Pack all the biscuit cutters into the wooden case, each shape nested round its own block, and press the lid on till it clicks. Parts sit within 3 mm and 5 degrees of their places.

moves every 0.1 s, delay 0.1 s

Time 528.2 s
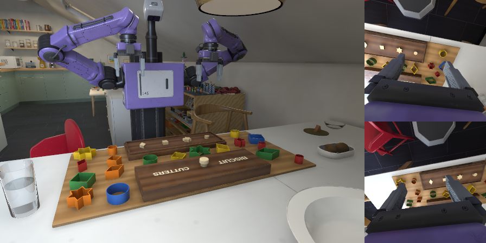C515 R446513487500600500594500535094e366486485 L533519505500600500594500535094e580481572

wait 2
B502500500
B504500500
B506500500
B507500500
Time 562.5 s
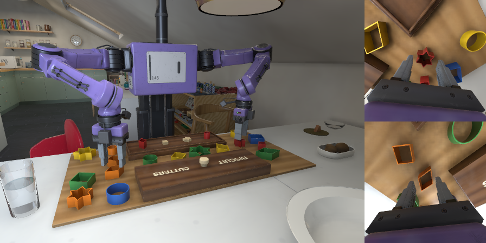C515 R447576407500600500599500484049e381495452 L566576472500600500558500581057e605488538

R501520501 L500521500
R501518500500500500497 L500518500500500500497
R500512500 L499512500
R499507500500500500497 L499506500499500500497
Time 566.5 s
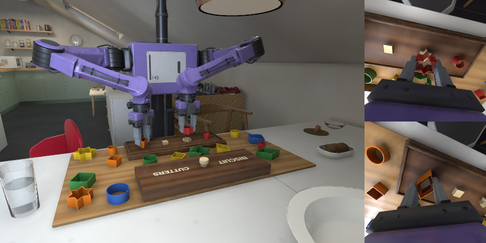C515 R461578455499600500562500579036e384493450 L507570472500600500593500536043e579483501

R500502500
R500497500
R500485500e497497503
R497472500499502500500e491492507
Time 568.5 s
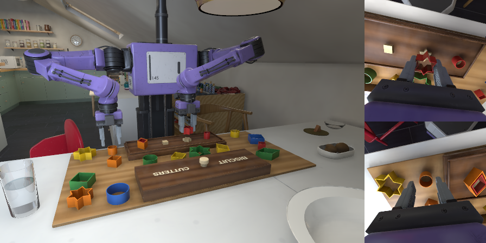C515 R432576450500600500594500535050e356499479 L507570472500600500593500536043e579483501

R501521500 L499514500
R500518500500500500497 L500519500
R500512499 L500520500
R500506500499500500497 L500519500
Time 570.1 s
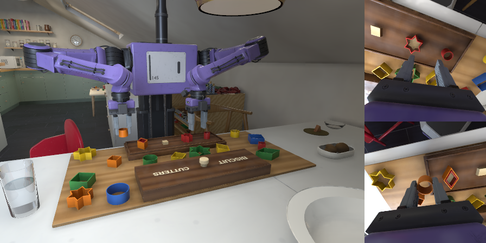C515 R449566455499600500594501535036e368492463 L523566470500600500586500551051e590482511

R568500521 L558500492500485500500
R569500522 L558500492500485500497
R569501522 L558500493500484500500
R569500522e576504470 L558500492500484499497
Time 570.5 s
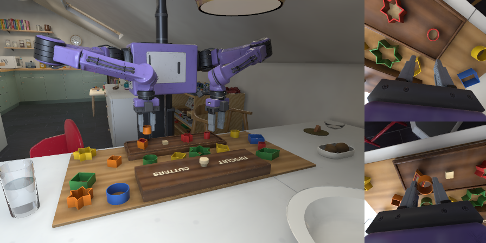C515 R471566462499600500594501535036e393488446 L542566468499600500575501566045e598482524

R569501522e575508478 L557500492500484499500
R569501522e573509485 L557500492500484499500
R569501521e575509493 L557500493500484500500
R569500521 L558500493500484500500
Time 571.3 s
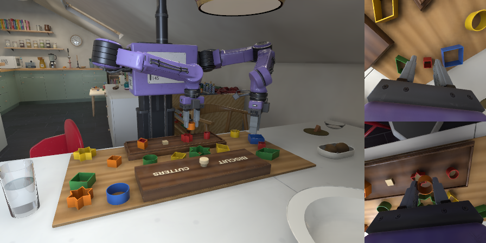C515 R517566477499600500594501535036e443492444 L581568463500600500546500589042e604485538

R545509514 L522524497500484500500
R531513509 L511523499500485500500
R516512504 L503515500500490499500
L500508500500495499500
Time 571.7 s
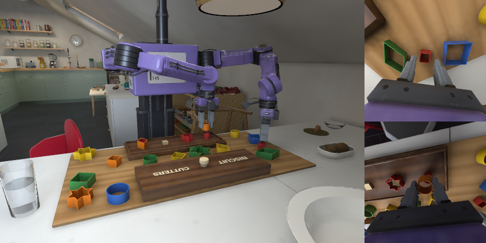C515 R529569481499600500594501535036e455495449 L587576462499600500530500595042e605489538

hold
R500501500500500499500
hold
R500500500
R500501500 L500504500
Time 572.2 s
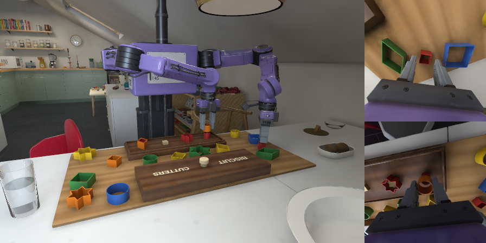C515 R530570481500600500594500535036e455496449 L587577462500600500529500596042e605489537

R500504500 L499512500
R501510500 L499518500500499500497
R501516500 L499519500
R500519500 L500515500499500500497
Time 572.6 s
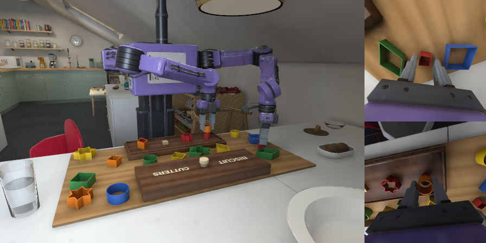C515 R530572481500600500594500535036e455497449 L586580462500600500528500596039e604491536

R500520500 L500510500
R499516500 L500505500500500500497
R500510500
R500504500500500500510 L500500500500500500497
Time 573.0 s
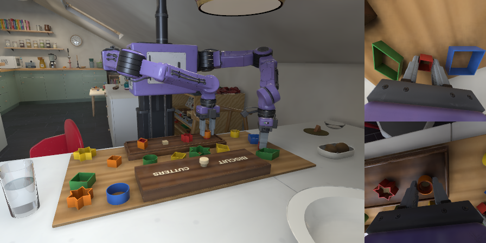C515 R530578481500600500594500535036e456500449 L586584462500600500528500596033e604492535

R500501500 L500499501
R500491500e498499499 L500490501500500500497
R499477500500501500500 L499477500
R490467495500503500500 L493463500500503500497
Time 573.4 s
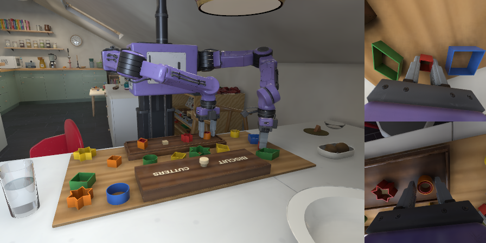C515 R530577481500600500594500535046e455500449 L587582462500600500528500596028e604490536

R473467485500506500500 L482453500500507500500e501484509
R457474474500508500503 L466456501500512500500
R446485467500509500500 L449470501500514500500
R441494464500510500500 L437485501500516500500
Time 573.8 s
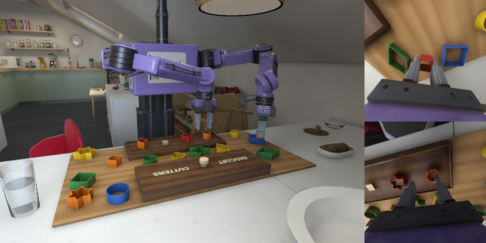C515 R521567475500600500596500529049e442494443 L580568462500600499536501593027e604485537

R439499462500510500500 L432494501500516500500
R438500462500510501500 L430498502500516500500
R438500463500510501500e431496500 L430500502501515500500
R438500463500510501500e430498505 L429500502500515500500
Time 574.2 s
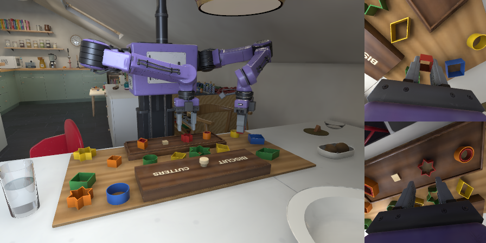C515 R503566464501600500598499519049e425492440 L560566462500600500551500586027e601483530

R438501463500510501500 L429500502500516501500e476500460
R438501463500510501500 L429500502500516501500
R437501463500510501500 L430501503500516501500
R438500463500510501500 L430500503500515501500
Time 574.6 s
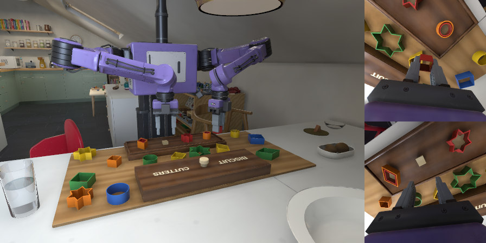C515 R480566450500600500600500506049e396491444 L533566463501600500568500573027e591482513

R438500463500510500500 L430499502500516501500
R438501462500510500500 L430500502500516500500
R438502462500510501500 L430500502500516500500
R441506464500510501500 L432500502500515501500
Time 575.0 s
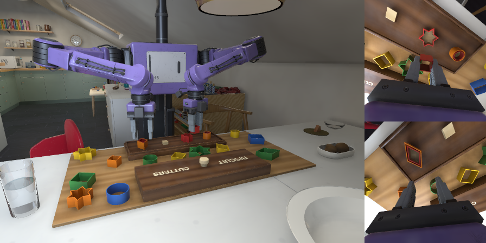C515 R462566438501600500600499496049e381491452 L512566463500600500579500561027e580482502

R447514468500510501500 L436502502500515501500
R459522476499510501500 L446506502500516501500
R474528485499510501500e491512508 L461511501500516501500
R487524493499508501500 L477512500500513501500
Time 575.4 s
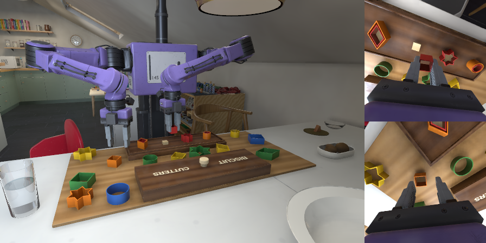C515 R443571426500600500598500482049e370494461 L488567463501600500590499544027e561484490

R496515497 L490509500
R499506499500502500500
L500501500499501500500
R500500500
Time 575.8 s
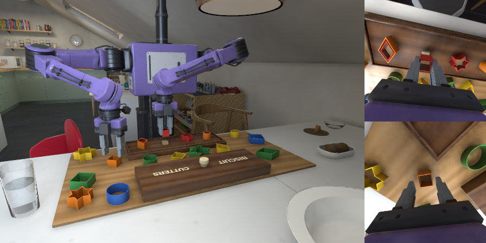C515 R441576425500600500597500477049e370495461 L484570463500600501593500536027e558486489

hold
R500501500
R500508500 L500503500
R500516500500500500497 L500507500
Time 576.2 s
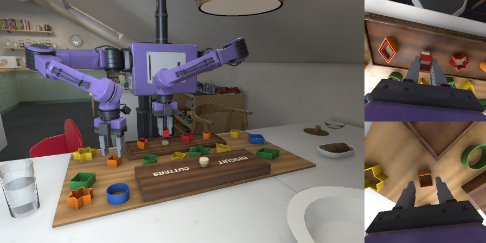C515 R441577425500600500597500477049e370495461 L484570463500600500594500535027e558486489

R500520500 L500514500
R501518500500500500497 L500518500
R501512500 L500520500
R500507501500500500497 L500518500
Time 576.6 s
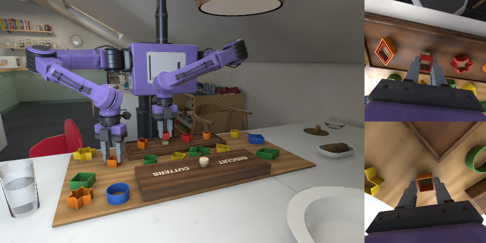C515 R441582425500600500597500477043e371497460 L484574463500600500594500535027e557488489

L500513500
R500501500499500500497 L500507501500500500510
R500499500
R500496500500500500497 L500497500
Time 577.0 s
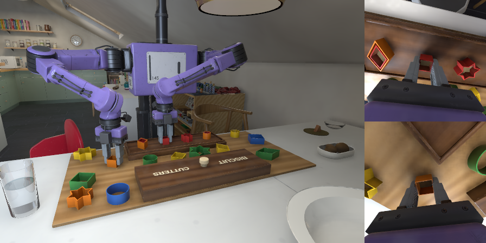C515 R441584425500600500597500477037e371497459 L484579463500600500594500535038e557491488

R500486500 L500486500
R501474501500500500497 L503474499
R506461505500496500500 L516467497500503500500
R513454512500491500500 L532468494500507500519
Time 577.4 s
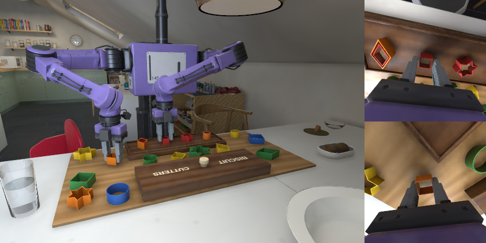C515 R441578425500600500597500477036e370495461 L484574463500600500594500535037e559487489

R525461522500488500500 L548477490500509500500
R536474532500486500500 L558488487500510500500
R544488538500486501500e522495480 L563496486501510500500
R547495540500485500500e529497476 L564500486501510500500
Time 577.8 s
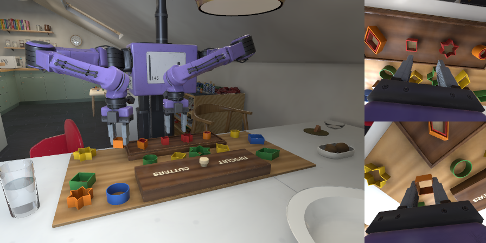C515 R450566433500600499600500491036e373491458 L500566460500600500597500525056e572482497

R547499542501485500500e535499474 L564500486500510500500
R547500543501485500500 L564501487500509500500
R547500543500486500500 L564501487500509500500
R547500542500486500500 L563503487500510499500
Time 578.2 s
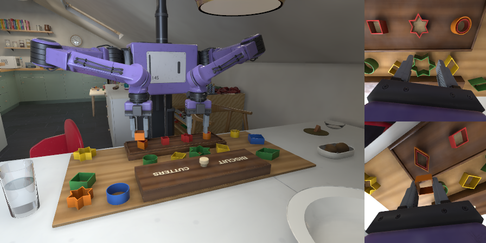C515 R466566447499600500600501508036e386490449 L522566455499600500599501514056e584480506

R544502539500486499500 L556511488500510499500
R539504535501485499500 L546519490500510499500
R529509526501485499500 L530525494500510499500
R519512516501486499500 L516526497500509499500
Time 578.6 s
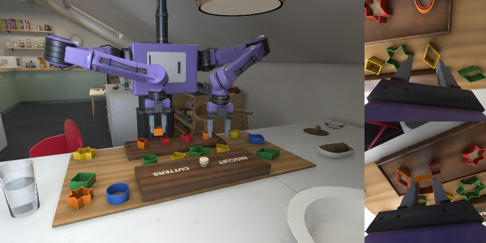C515 R480567460499600500597501525036e402490443 L540570452500600500600500502056e589483511

R509511508500490500500 L505518499500506500500
L501510499500503500500
hold
R500500500500500499500 L500500500
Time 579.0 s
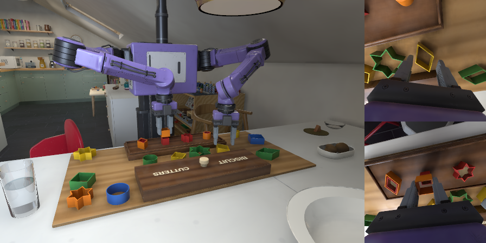C515 R483570463499600500594501535036e406491442 L543576451500600500600500495056e589485511

hold
hold
hold
R501503500 L499508500
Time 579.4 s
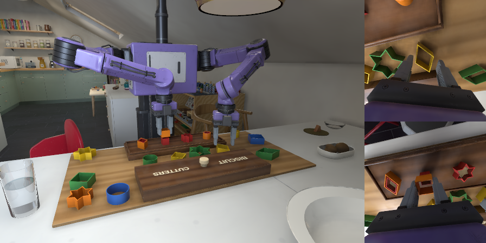C515 R483570463500600500594500535036e406491442 L543576451500600500600500495056e589485511

R501507500500501500500e502507499 L498516500500500500497e499511497
R501513500e503511499 L498521500e498515495
R501518500 L499518500500500500497
R500520500 L500512500
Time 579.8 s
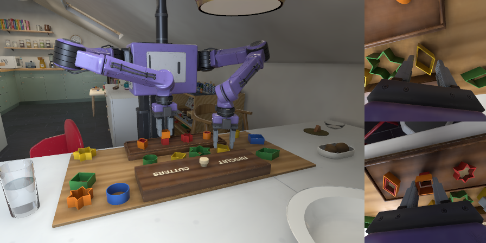C515 R484573463500600500594500534036e406494441 L542581451500600500600500495050e589489509

R500519500 L500507500499500500497
R500513500
R500507500500500500511 L500501500500500500497
hold
